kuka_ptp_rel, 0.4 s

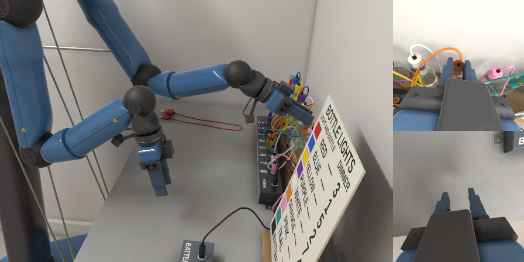R joints 7 -4 132 2 -114 -6, 415 -251 92, 24 0 -97, 0 -100 0, 41. L joints -26 36 75 -28 -56 30, 773 -27 211, 88 1 -48, 1 -100 0, 23. Torso joints 627. Base. Camera 586 -1146 675, -9 90 -43, 99 12 3

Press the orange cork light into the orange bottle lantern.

R: PTP_REL {A1 0.03, A2 0.03, A3 -0.10, A4 0.02, A5 0.04, A6 -0.03}
L: PTP_REL {A1 0.00, A2 -0.02, A3 -0.05, A4 -0.01, A5 0.04, A6 -0.04}
L: GRIP(46.2)
